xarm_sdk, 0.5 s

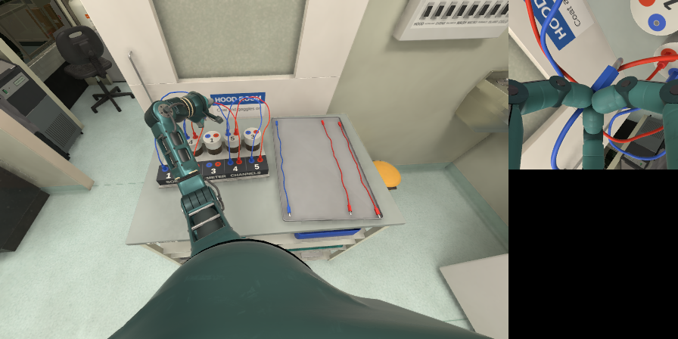R 731 102 1109, 72 -6 -69, -28 88 -38, 2, tips 0 -9 138, 7 4 132, -9 5 138. Base. Head -8 54. Camera 102 -10 1570, 58 -8 -81, -14 -99 0
arm.set_servo_cartesian([731.2, 101.9, 1109.1, -151.3, 38.3, -143.5])
arm.set_gripper_position(10)
arm.move_thumb(0.0, -9.3, 137.9)
arm.move_index(7.2, 4.1, 132.0)
arm.move_middle(-8.5, 4.9, 138.2)
base.move(0.0, 0.0, 0.0)
head.move(-8.2, 54.4)

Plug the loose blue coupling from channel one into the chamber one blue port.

arm.set_servo_cartesian([755.6, 109.6, 1022.3, -152.1, 46.9, -145.4])
arm.set_gripper_position(0)
arm.move_thumb(0.0, 1.5, 130.7)
arm.move_index(4.3, 2.8, 129.5)
arm.move_middle(4.4, -3.0, 127.2)
